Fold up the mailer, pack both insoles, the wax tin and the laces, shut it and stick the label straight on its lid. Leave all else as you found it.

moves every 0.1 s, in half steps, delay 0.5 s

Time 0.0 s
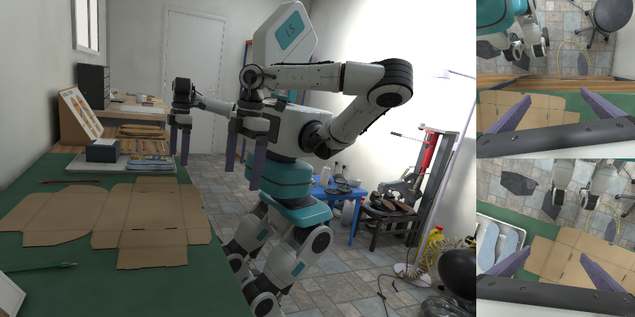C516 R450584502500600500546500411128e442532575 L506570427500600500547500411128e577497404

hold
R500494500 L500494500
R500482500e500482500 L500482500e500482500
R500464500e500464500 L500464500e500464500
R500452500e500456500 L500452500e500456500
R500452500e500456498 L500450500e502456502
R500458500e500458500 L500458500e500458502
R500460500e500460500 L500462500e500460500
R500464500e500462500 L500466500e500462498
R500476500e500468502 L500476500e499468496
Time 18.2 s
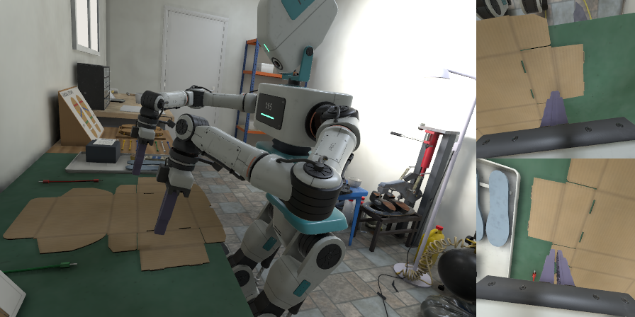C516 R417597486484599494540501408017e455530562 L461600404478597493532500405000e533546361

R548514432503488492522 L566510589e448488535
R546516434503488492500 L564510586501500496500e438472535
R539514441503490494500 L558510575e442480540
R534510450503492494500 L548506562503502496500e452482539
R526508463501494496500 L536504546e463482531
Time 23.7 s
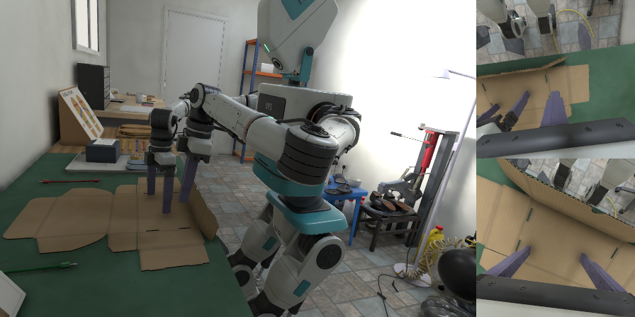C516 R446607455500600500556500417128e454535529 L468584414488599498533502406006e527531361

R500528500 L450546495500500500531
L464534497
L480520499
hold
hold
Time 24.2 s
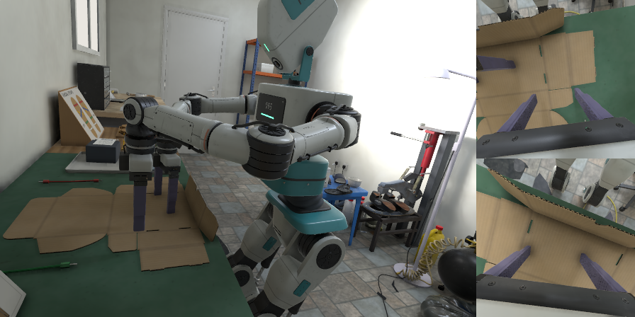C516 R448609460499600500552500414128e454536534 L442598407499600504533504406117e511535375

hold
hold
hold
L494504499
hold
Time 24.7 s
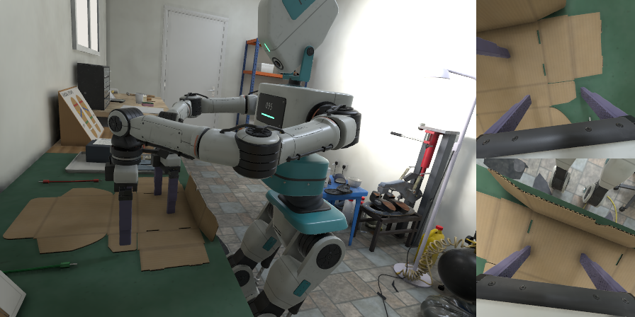C516 R448609460499600500552500414128e453536534 L437602407499600503533504406128e508537378

L496504499
hold
hold
L496518499
L496532501
L496536501
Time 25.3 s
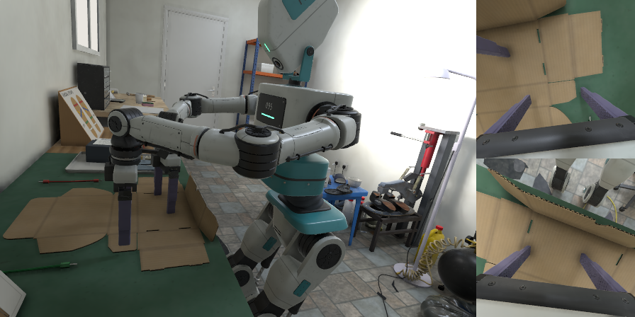C516 R448609460500600500552500414128e454536534 L437602407498600503533504406128e508537378

L496534501
L495522507
L494508513
L494504513
L495502507
L495496507502502500500
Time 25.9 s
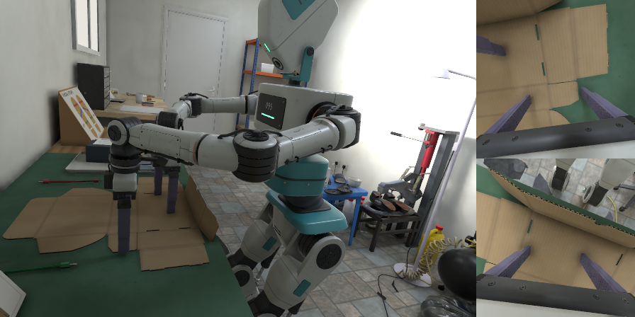C516 R448609460500600500552500414128e453536534 L436609407498600503533504406128e508540379

L495488507
L495478509
L492470511
L491464517508500501500
L491460521512502504500
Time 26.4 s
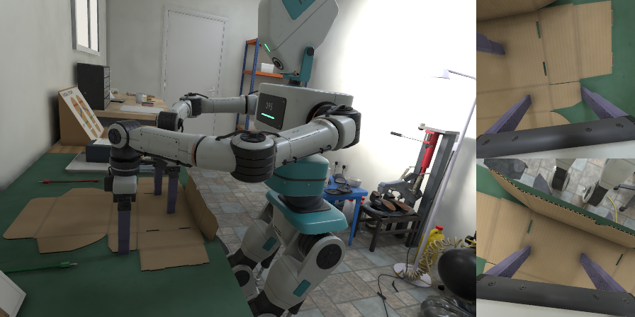C516 R448609460500600500552500414128e453536534 L436609409499600502533502406128e507540381

L488456527517502507500
L487454532521502507500
L485458536525502508500
L484466540525500508500
L481476544527500508500
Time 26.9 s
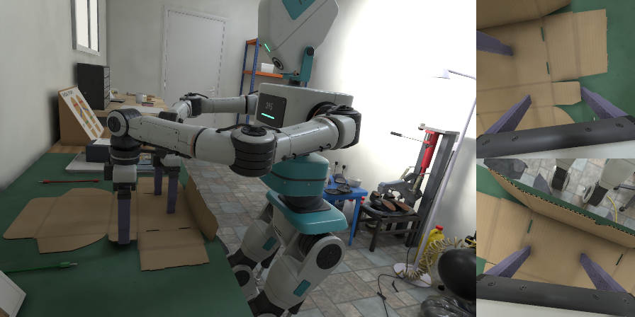C516 R448609460500600500552500414128e453536534 L435602410499600504533504406128e506537381

L481488550527502508500
L480502552523502507500
L478516553519502507500
L478534553
L479550549
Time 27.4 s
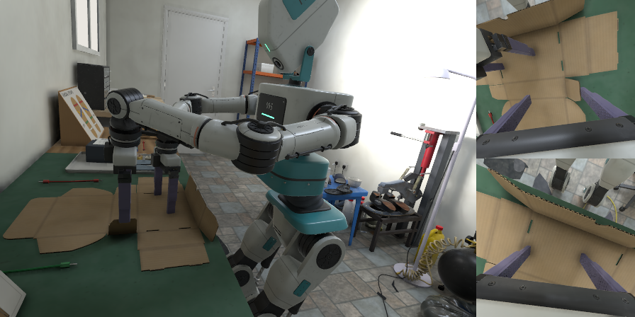C516 R448609460499600500552500414128e453536534 L432588419492597523532525408128e508535378

L482564538506500501500
L485550536
L491546523
L495544509
L496528501
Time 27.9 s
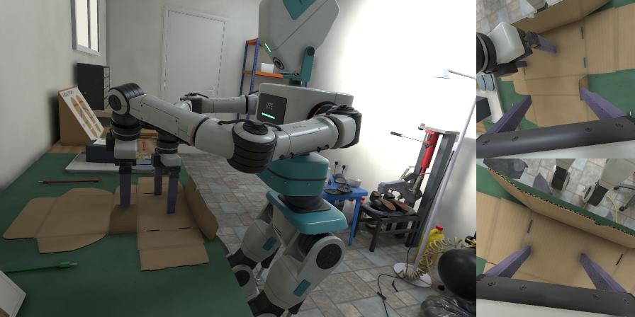C516 R448609460499600500552500414128e454536534 L428590432489594532530534411128e504537383

L499510494498500500500
L505496464486500496500
L512486433475500490460
L516482419471500490460
L516484419469500489460
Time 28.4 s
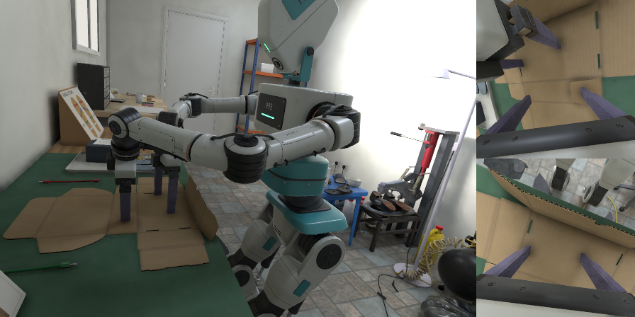C516 R448609460500600500552500414128e453536534 L426601438488593535530537412128e503543386

L516492417468500487500
L515496423470500487460
L509498453481500493460
L500500484494500497460
L498502498500500500460
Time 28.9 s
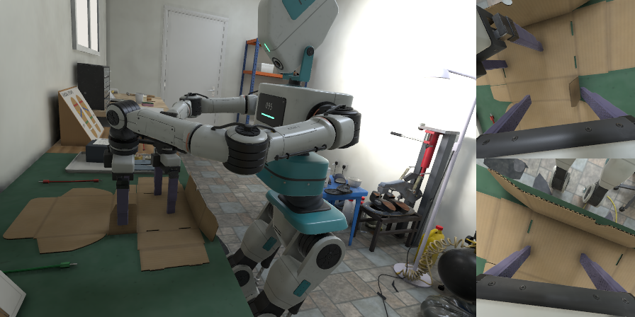C516 R448609460500600500552500414128e454536534 L429597424493598517531519407118e503538385

L498504500500500500460
L498504498500500500460
L496504499500500498460
L496502499500500498460
L498502500
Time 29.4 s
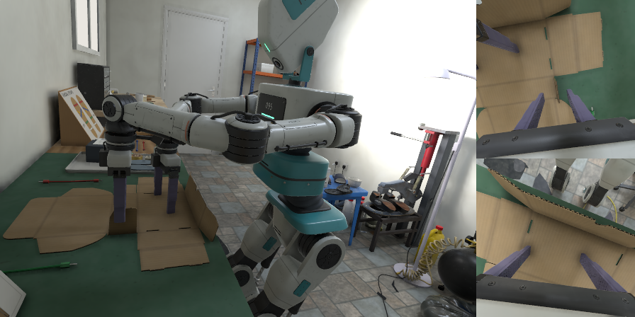C516 R448609460500600500552500414128e453536534 L432596411500600500532500405049e502533385

hold
L498504500500500500460
L498504500500500500477
hold
hold
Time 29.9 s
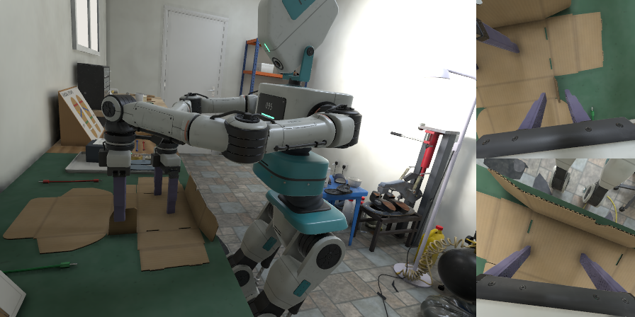C516 R448609460500600500552500414128e454536534 L432596411500600500532500405048e502533385

hold
hold
hold
hold
L496504499
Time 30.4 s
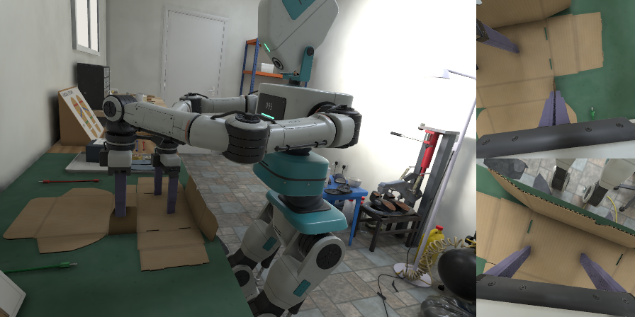C516 R448609460500600500552500414128e453536534 L432596411500600500532500405002e502533385

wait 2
L502502500496500514504
L510500503492500527500
L516498504488500539500
L519498505485500544500
L527500508485500550504
L531502509482500552500
L533506509482500552500
L535512511483502548500
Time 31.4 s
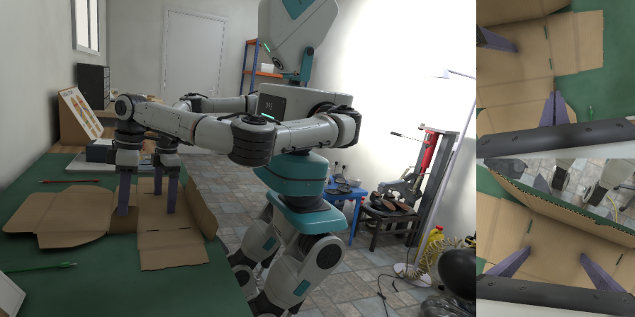C516 R448609460499600500552500414128e454536534 L434595411490599496532499405002e506533379

L538518514489502533500
L542526514496500516500
L546536517500500500500
L546544517503502492504
L542548514
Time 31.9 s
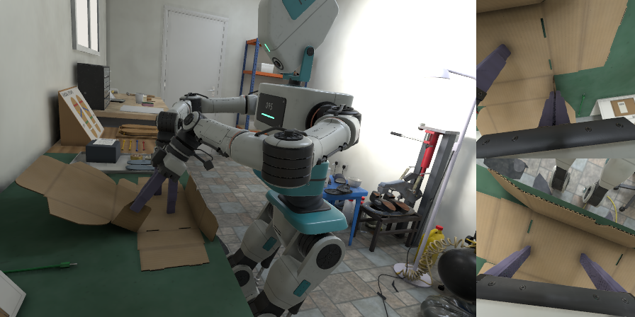C516 R448609460499600500552500414128e453536534 L441592414443580480533500406002e522536366

L538552514
L529554510e499510504
L521554509e483478506
L515550506e473458508
L508542503e472458510
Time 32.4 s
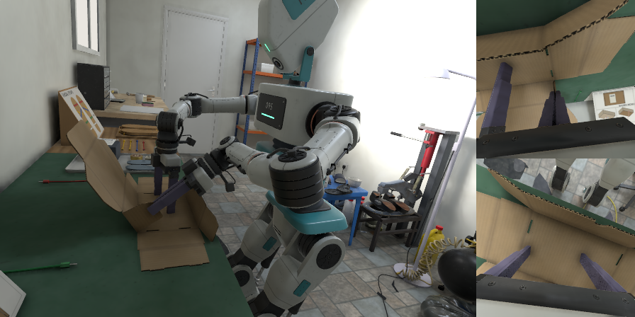C516 R448609460499600500552500414128e453536534 L450595417427564475533500406003e526544364

L504532501503502492500e483470506
hold
hold
R500482498500502498500
R500436500500504498500
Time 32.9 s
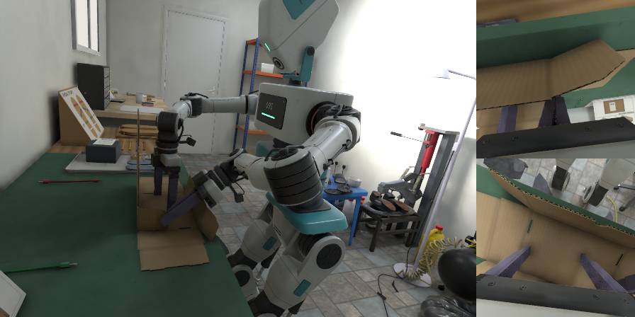C516 R448609460499600500552500414128e454536534 L457604419428564475533500406003e523542366

R498400502500508498500
R504398511502510498460
R518428541503512496460
R532462573503512496460
R537488592501510496460
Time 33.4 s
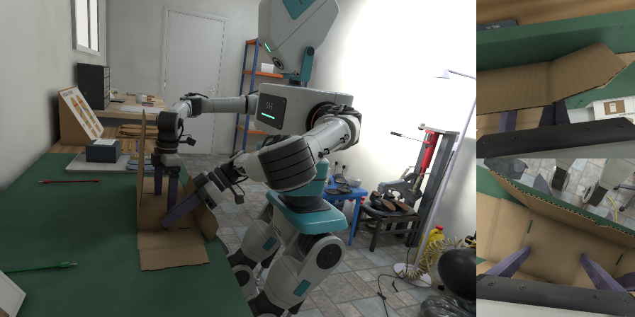C516 R449606460500600500551500414128e453533535 L457604419427564475533500405003e521537366

R542498597501510496460
R544504599503512494460
R544506599505510495460
R542512597503508496460
R540522589503508496471
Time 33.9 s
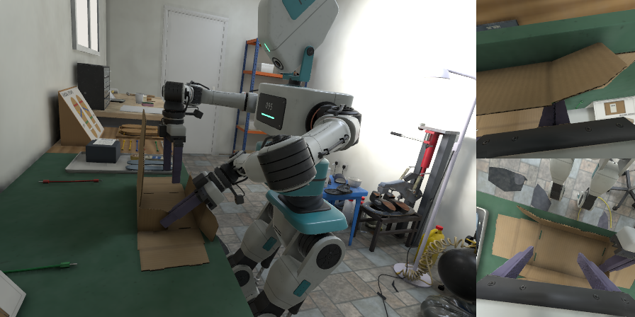C516 R453586469501600501543500410103e452525543 L457604419427564475533500405002e521537366

R525556560
R508584527
R480568501
R454534483
R443516475
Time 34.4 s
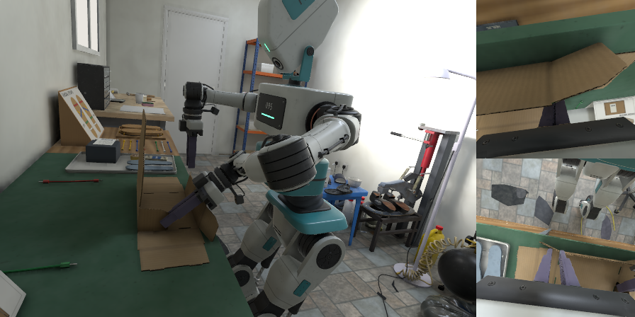C516 R465587495503600501534500406008e457526570 L457604419428564475533500405002e521537366

R442514471
R443510461
R447506448
R463502434e479494436
R484500427
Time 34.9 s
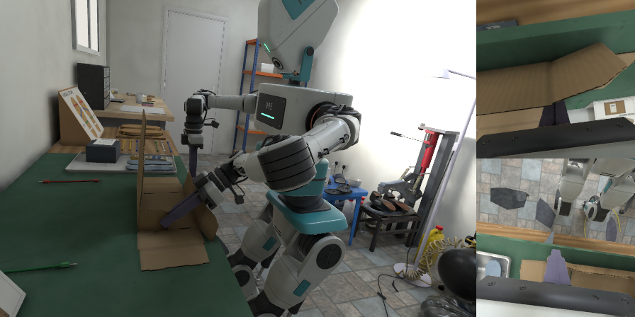C516 R462601501505600502532500405000e459534574 L457604419428564475533500405002e521537366

R509504423
R532502432
R552502449
R561502469
R541502484
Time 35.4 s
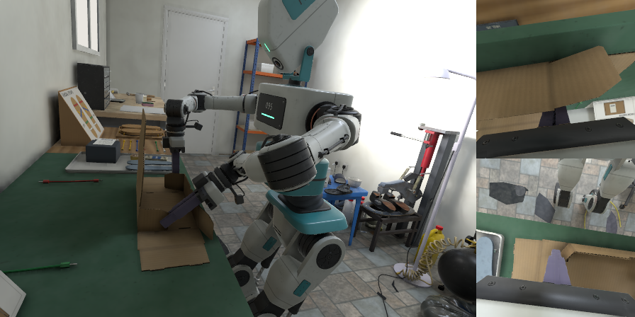C516 R451602491505600502532500405000e455534563 L457604419428564475533500406003e521537366

R508502497
R470502514
R436502535
R438502564
R453502584498500502500
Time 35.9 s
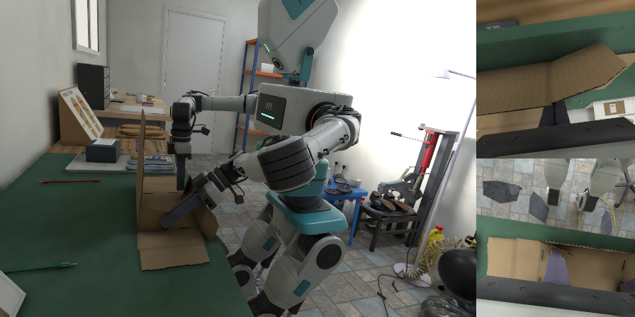C516 R461602475504600502532501405000e453534548 L457604419428564475533500406002e521537366

R447498573485498508500
R432494553469494516500
R423494539463494519500
R420494533463494521500
R418498522463494521500
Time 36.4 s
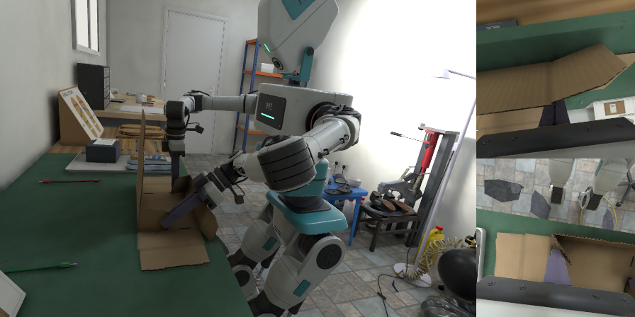C516 R452602482505600502532500405000e454534556 L457604419428564475533500406002e521537366

R415500514463494519500
R414504506463496519500
R415506498465496519500
R424506481478498513500
R439506461e471510461
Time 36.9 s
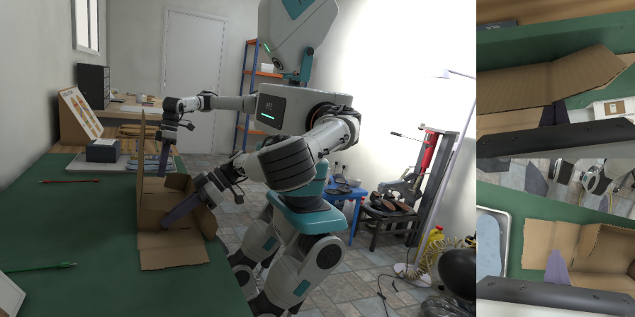C516 R434601497491596475538480410000e465535584 L457604419428564475533500406002e521537366

R472506441e466504455
R507504438e475504464
R550506461508504503500e493494493
R583506486515508506500e504488511
R586506492521510507500e497494495
